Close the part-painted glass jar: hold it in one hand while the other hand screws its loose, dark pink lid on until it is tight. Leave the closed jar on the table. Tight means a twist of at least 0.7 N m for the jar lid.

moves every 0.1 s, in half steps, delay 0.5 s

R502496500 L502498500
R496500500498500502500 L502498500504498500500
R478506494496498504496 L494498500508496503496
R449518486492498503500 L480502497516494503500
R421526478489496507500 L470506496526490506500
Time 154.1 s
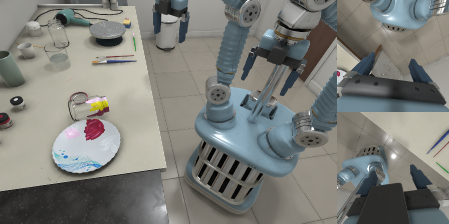C547 R508579418500600500418500557094e574559439 L571579354500600500582500443094e639560365

R402534473485496509500 L464508493532486506500
R398536471485494511495 L465506491536484507495
R394538470483494511500 L463506491536484507500
R394538470483494511497 L463506491535486509497
R394538470483496511500 L462506493535486509500
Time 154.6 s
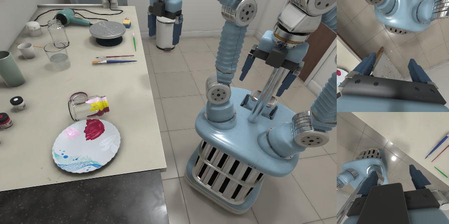C547 R501581416498600496417501556090e571559440 L568579354499600509584506446090e637561364

R394536470483496513497 L462506493537484509497
R394536470483496513500 L463504491538484507500
R396534470483494513497 L463504491536484507497
R394536470483494513500 L461504489535486509500
R400534473483496511500 L465502491533486508500
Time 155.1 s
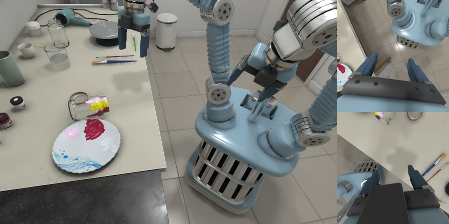C547 R473592409491598483414502552082e552562443 L558582352490592538589526462082e630564357

R416528476487496509500 L471500492528488506500
R439518484491498507500 L478500494520490503500
R467506490494498506500 L490498495512494503500
hold
R500496500 L502498500
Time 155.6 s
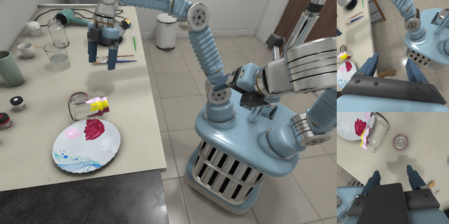C547 R446602401484593468412501548076e531570443 L547583349477574563591540485076e627567350

hold
hold
hold
hold
R504494500 L504496500
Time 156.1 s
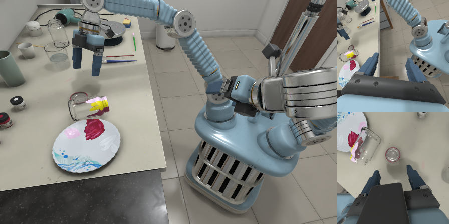C547 R435606398481591462411501546076e519577442 L543584348472565570590543496076e626568346

R504492500 L506494502
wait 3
R498506494
R493518485500500502500
R484538471
R479554460e472522496
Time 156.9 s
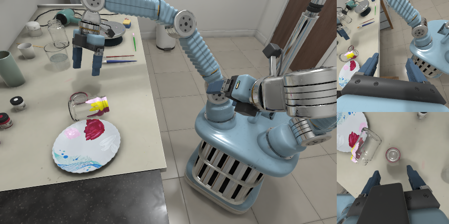C547 R435606398481591462411500546076e519577442 L543584348472565570590543496076e626568347

R475562454
R475560454
R481548463
R486534473
R493516485
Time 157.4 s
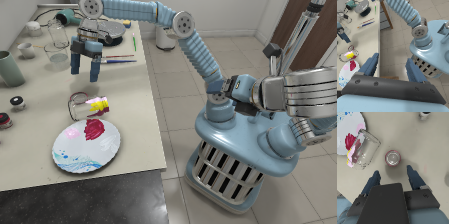C547 R432612394480591462411500546076e518577441 L543584348472565570590543496076e626568347

R499506492
hold
hold
hold
R502496500500500500460
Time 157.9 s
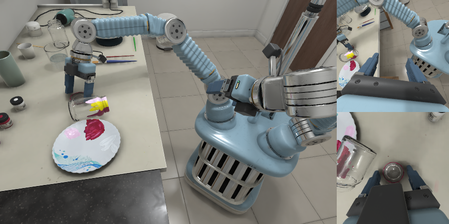C547 R427625384480591462411500546076e511583439 L543584348472565570590543496076e626568347

R502496500500500500460
R502496500500500500460
R502496500500500500460
R502496500500500500490
R502496500500500502490
R502496500500500502490
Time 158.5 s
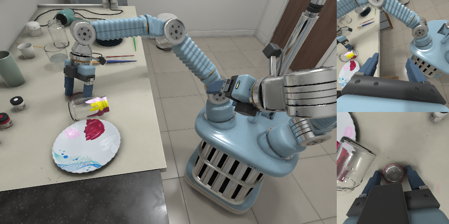C547 R426626383480591462411500546066e510584438 L543584348472565570590543496076e626568347

hold
hold
hold
hold
R507484511 L496498496506498500500
R513468521 L489500491512496501500
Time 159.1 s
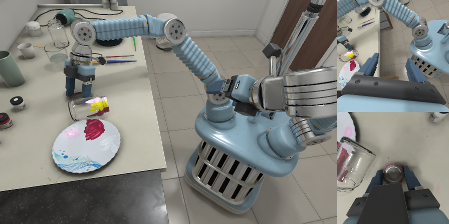C547 R426626383480590462411499546061e510584439 L543584348472565570590543496076e626568347

R519444536 L479500486522492500500
R527428544500500498500 L469500484530490500500
R538422535498502494500 L463502479534488500500
R545430513495504490500 L462502477536486501500
R554446476491506481500 L462500475538484499500
R562462444486508473500 L460500475538486499500
R568470423484510469500 L460500475536486501500
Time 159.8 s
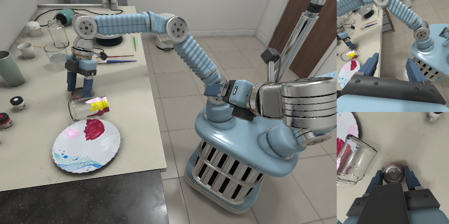C547 R428621387480590462411499546061e513582440 L541584347470560574590543502076e624570344

R568472417482510467500 L460500475536486501500
R570472413482510467500 L462500473538486501500
R568472413482512467500 L460502471538484501500
R570470413482512467500 L460500473536484501500e479522482
R568470415480510466500 L460500473536486499500
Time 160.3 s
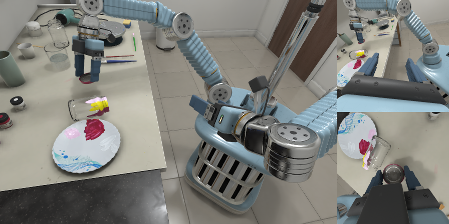C547 R440606386489590457414513550061e517578439 L530585340461534585589537526076e618576337

R568472415480510468500 L460502471536486499500
R566470413482512469500 L460502469538486501500
R568468415482512469500 L462500471536486501500
R566468413480512466500e497502492 L460500469538484501500
R566468415480512466500 L460500471536484499500
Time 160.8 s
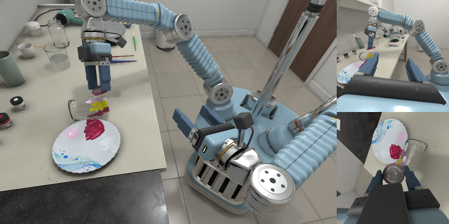C547 R457599364509583445428544554061e517578435 L519586333450505586584525548076e613582331

R564468416480512466500 L460502469536486499500
R564468418482510469500 L462502469536486501500
R560470422484510471500 L466502469534486500500
R544476441487508479500 L476500476526490500500
R531484460489506485500 L483498485518492499500
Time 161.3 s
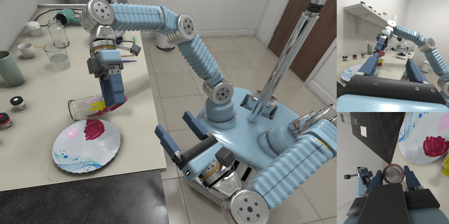C547 R474592342525568431450570551061e518577432 L508587326440479577578506563076e609588326

R515490481 L492498493
hold
hold
hold
hold
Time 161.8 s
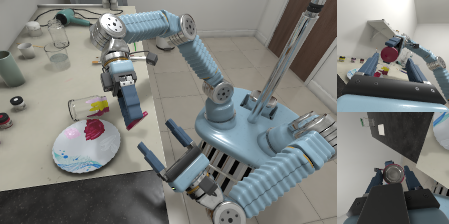C547 R488586322533550420475586544061e518576429 L499588318432459560570486570076e606594323

hold
L498492504
L491488509
L483484515
L477480518
L477480518
L481482517
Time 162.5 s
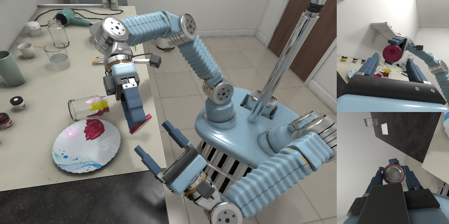C547 R490585320534547418478588542061e518576429 L497588317430457557569483571076e606594323

L489488511
L495490508
hold
hold
L502496500500500500460
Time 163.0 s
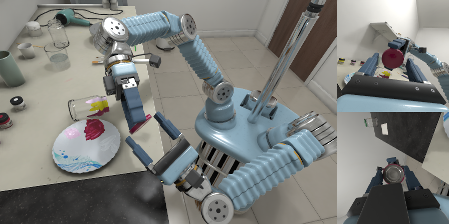C547 R490585320534547418478588542061e518576429 L492585321430457557569483571076e602596325

L502496500500500500460
L502496502500500500460
L502496502500500502460
L502496500500502502490e491506507
L504496500500502500490e492504505
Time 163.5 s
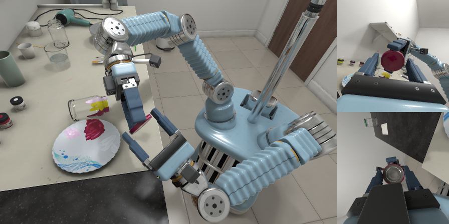C547 R490585320534547418478588542061e518576429 L490584322430457557569483571076e601596326

L504496502500500500490
hold
hold
L502496500
hold
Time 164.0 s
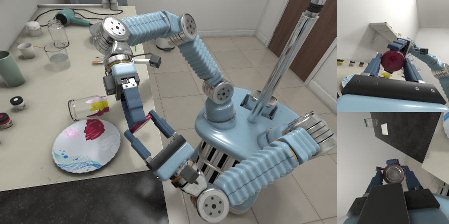C547 R490585320534547418478588542061e519576429 L490584322431457558569483570061e600596326

hold
hold
R504498500500500500515
hold
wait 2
R498494504 L506500498
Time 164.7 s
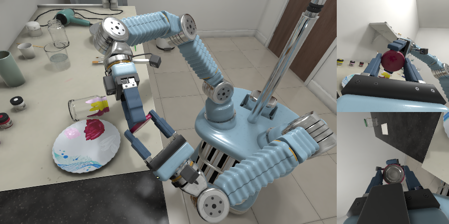C547 R490585320534547418478588542061e518576429 L490584322431457558569483570061e600596326

R491490511 L515504493
R482488523506502502503 L523506486498496494500
R471488538512502505500 L528506480495492486500
R466492552519502509506 L528500480491490479500
R463502562527504512500 L523496484488486473500
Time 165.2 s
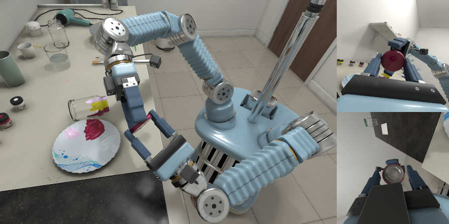C547 R490585320534547418478588542076e518576429 L490584322431457557569483570061e600596326

R465506566531504514505 L521492487488484467500
R465508568533504516500 L519490489488482465500
R463510568535504517504 L519492487487482465500
R465510568535506517500 L519492487486482467500
R463516571535506517500 L521492485488482467500
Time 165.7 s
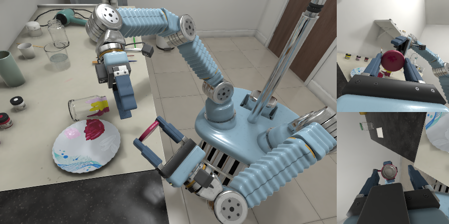C547 R483584329530556423475583551083e518577428 L495585318423467555563479575061e607590326

R463528573533504514500 L521490487488482467500
R460544575533504514500 L523492488488482465500
R460558579533504516500 L523492488486482465500
R460562577533504516500 L523490486486482467500
R461560573531504514500 L523490486488484469500
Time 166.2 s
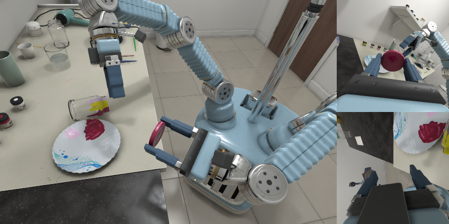C547 R473586346518579442468561573092e518577425 L500584314410497543542471586061e617578334

R467552564525504512500 L521492487490486473500
R479534547517502509500 L515494493493490481500
R490518527512500505500 L510494497497492490500
L506498496498496496500
hold
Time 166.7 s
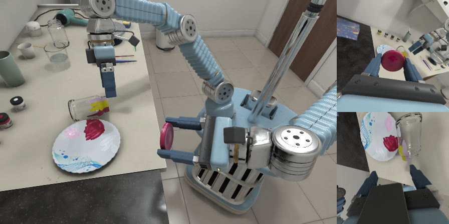C547 R462600366505594466465533588092e519576428 L505583311408529527519472594061e623571342

hold
R502496502
R500498500
R492508493
R481522487
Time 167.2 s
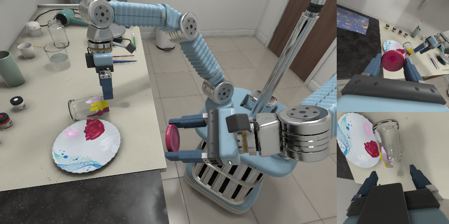C547 R458607374500597477465521591092e520575431 L507582309411541520509474596061e623569346

R462542475
R450556468500500502500
R452556468
R462542473e462538475
R477524482
R488512493
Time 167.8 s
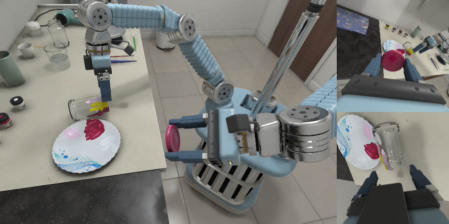C547 R455610373500597478465521591092e518576429 L508582309411541520509474596061e623569346

R498502498
hold
hold
R502496502500500500460
R502496502500500500460
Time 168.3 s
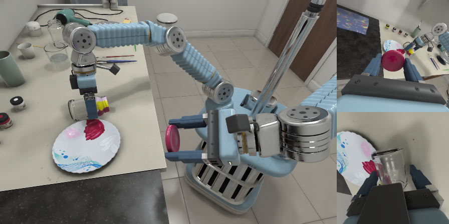C547 R444622366500597478465521591092e509585423 L507582309411541520509474596061e623569346

R502496500500500500460
R502496500500500500490
R502496500500500500490
R502496500500500502490
hold
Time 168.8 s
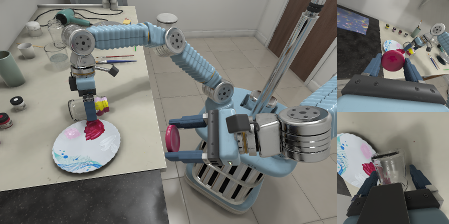C547 R444623365499597478465521591085e509586422 L508582309411541520509474596061e623569346

hold
R502496500500500500500
hold
hold
R512484505 L504496500500500498500
R521468510 L506496498498498496500
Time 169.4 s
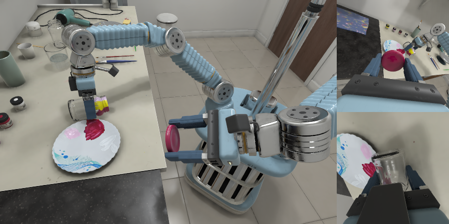C547 R444623365499597478465521591074e509585422 L507582309411541520509474596061e623569346

R536450507498502496500 L510496497497496492500
R549442493497506490500 L512496495497494490500
R561452464495510482500 L513496493495494488500
R569468437494514475500 L513496493495494488500
R572480417490516471500 L513496493495492486500
R572482413488518469500 L515496493495492486500
R573482411488518467500 L515494493495494486500
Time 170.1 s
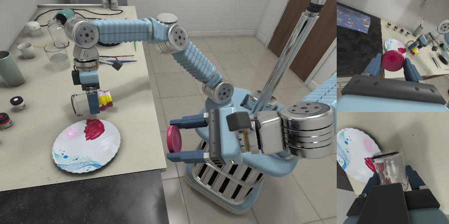C547 R449617366501597477466522591074e511583424 L509582308412545517507475597061e623569347

R573482409490516467500 L517496491495494488500
R573482409490516467500 L515496493495492488500
R573480409488518467500 L515494493495492488500
R569480411488518469500 L515496493495494486500
R569480411488518469500 L515496491495494488500
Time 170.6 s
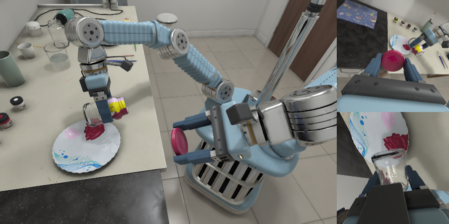C547 R466610348520593469486534593074e512584416 L511582306417556510498479598061e621569349

R571480409488518469500 L515496491495494488500
R571480411488518467500 L513496493495494488500
R566480413488518469500e500514478 L506502494497494490500
R562480418490518471500e499512480 L496510496497496492500
R547482437492514477500 L486520497
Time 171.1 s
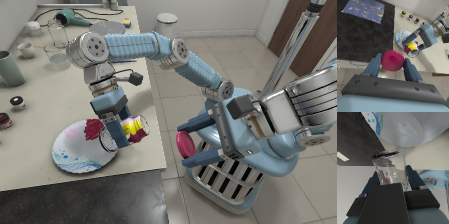C547 R484606325539581457511542590074e511587406 L515582304424565503490484598061e618570350

R531488458495510486500 L480524499
R515492481496504494500 L482520501
L488512501
L496504500
hold
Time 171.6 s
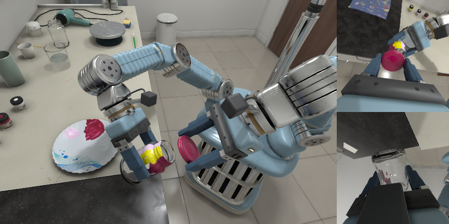C547 R500602303551565444536543583074e512590399 L515583302431572497484489598061e614572350

hold
hold
L500498502
L498502500500498500500
L496506500
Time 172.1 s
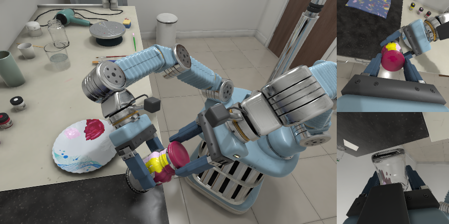C547 R503602299553561441541543581074e513590398 L511588302431572497484489598061e611574350

L494506500
L496504502
L498502500
hold
L500498500
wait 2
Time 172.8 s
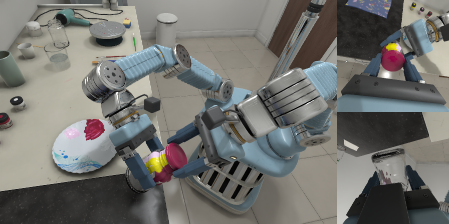C547 R503602299553561441540543581074e513590398 L510589302431572496483489598061e610574350

L502498502
hold
hold
L500498500498504500500
L500498500484516501500
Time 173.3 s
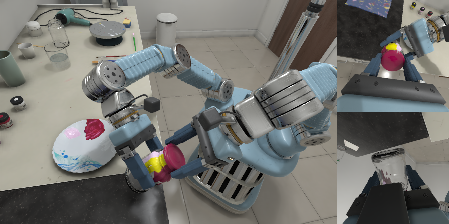C547 R502602299552561441541543581074e513590398 L509590302431572496483489598061e609575350

L500500500468534500500
L502498502448556498500
L502496502432572497500
L502498502424580497500
L500500502424580496500
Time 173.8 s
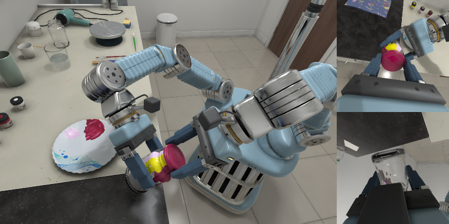C547 R502602299552561441541543581074e513590398 L509590302431573496485490598061e609575350

L500500502434572497500
L500500502444560498500
L500500502452550499500
L500498504460542499500
L500498504466536498500
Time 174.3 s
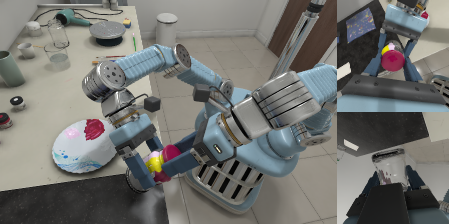C547 R503602299553561441540543581074e513590398 L509590302431572496539542582061e611574349

R506496500 L502498504472532498500
L500500504474530498500
L500500504476528500500
L500500506480522499500
L500500504486516499500
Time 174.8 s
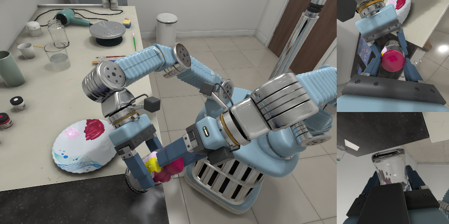C547 R502602299552561440541544580074e513590399 L508591302431572496568567531061e612574347

L500500502490512499500
L500502500490510501500
L500500500490510501500
L500500500490510499500
L500500500490510499500
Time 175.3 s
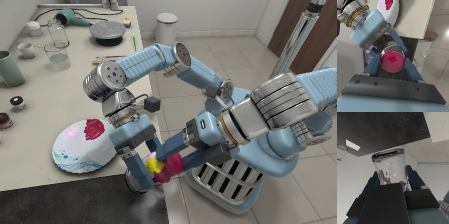C547 R502602299552561439542544580074e513589399 L508591302431572496572569504062e612575346

L500500498490510499500
L500500498490510501500
L500500498490510501500
L500500500490510501500
L498500500488510501500
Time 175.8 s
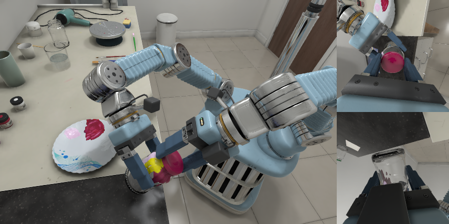C547 R502602299552561440542543580074e513590399 L508591302431572496572569494061e612575346

L498498500488512501500
L498498500490510501500
L498498500490510501500
L498498500490512501500
L498498500490512501500
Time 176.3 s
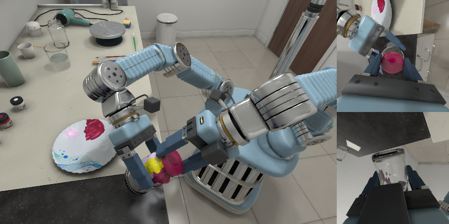C547 R502602298551561439542544579074e513589399 L508591302431572496572568485060e613574345

L498498500488512501500
R502496502500500500500 L502496500500500500500
hold
hold
hold
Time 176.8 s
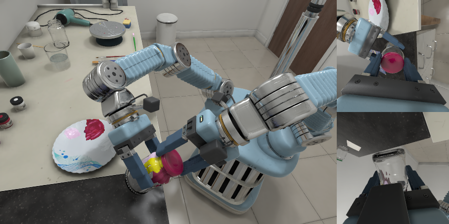C547 R502602298551561439543544579073e513589399 L508591302431573496571566475061e613575345

L504496500
L504496500502498500512
hold
R502496500
hold
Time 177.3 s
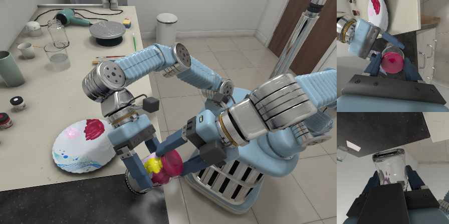C547 R502602299551561439543543579073e513590399 L508591302431573497571566474060e612575345

hold
L510492503
L520482503
R497496508500498504500 L543472511
R489498519501496508500 L565468521
R475502540505492514500 L580472530
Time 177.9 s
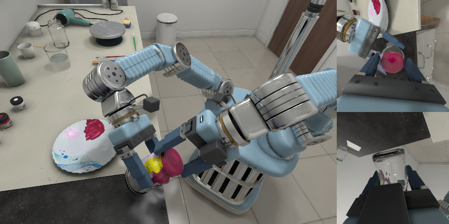C547 R502602299551560439543544579073e513589399 L508591302431573497571566475072e612575344

R460506557508488523500 L584482536
R449508570510484529500 L572490533500500500500
R442508578510484531500 L552492524
R440510580510484531500 L529496512
R440512580510482531500
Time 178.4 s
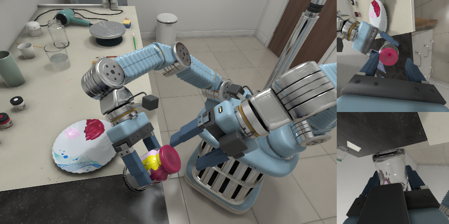C547 R500602301550563440539545580073e513589400 L518586305431572497571566475072e621570347

R440510580512482533500
R440508580512482533500
R438508586510484531500
R435510588510484529500
R434508587510484529500 L504496502
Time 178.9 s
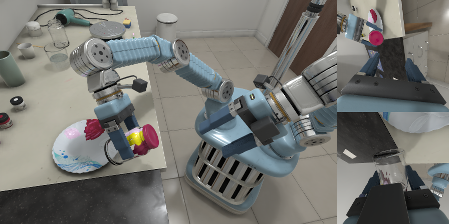C547 R485605320540578452517545588073e512588403 L531585311431572496571566475072e639563352

R434506587510484529500
R431506589510486529500
R431508589510486529500
R436510582508486527500
R441514570508488525500
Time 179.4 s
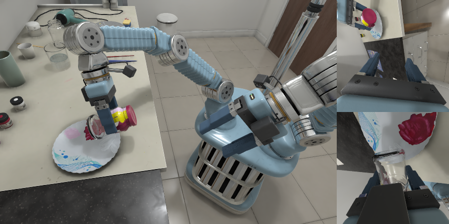C547 R469609341523590464492539592073e511586410 L531585311431573497571566475072e639563352

R453522547507490521500
R464532523505492514500e491506519
R478532504503496508500
R488524497
R498510496500500502500
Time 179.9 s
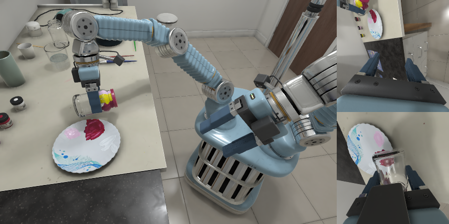C547 R451612362505596473471527592073e511584419 L531585311431573497571566475072e639563352

hold
R502496500
hold
hold
R502500500502498500500
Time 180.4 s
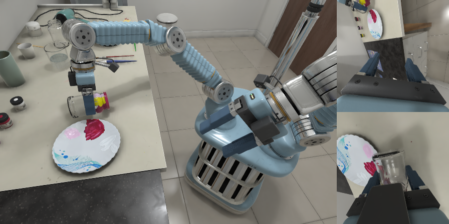C547 R444620366498597477465521591073e509585423 L531585311431573497571566475072e639563352

R502506500502498498500
R502506500
R502502500
hold
R502500500500500500510
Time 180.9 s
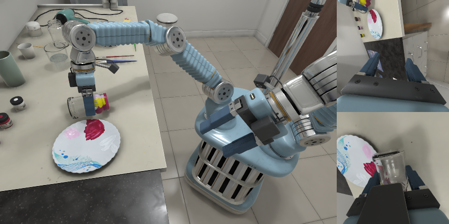C547 R443620366497597477465521591073e509585423 L531585311431573497571566475072e639563352

R502500500500500498504
R504498502
R506490504500500500503
R508482507500500502509
R515470511
